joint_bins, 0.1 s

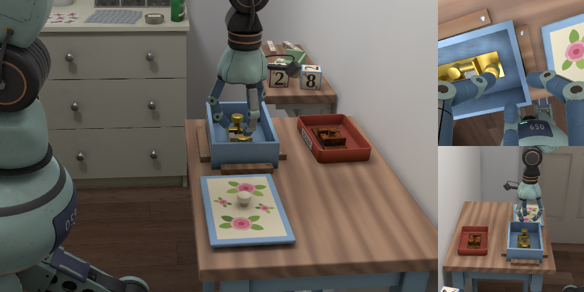R joints -5 3 118 -1 47 135, 372 36 92, 0 0 -100, -63 -78 0, 42, tips 0 -29 146, 25 14 147, -25 14 147. Torso joints 149. Base. Camera 346 -911 541, -1 88 -47, 100 3 2

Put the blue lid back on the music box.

141 129 127 131 129 108 75 128 128 128 128 128 128 128 128 128 128 128 128 128
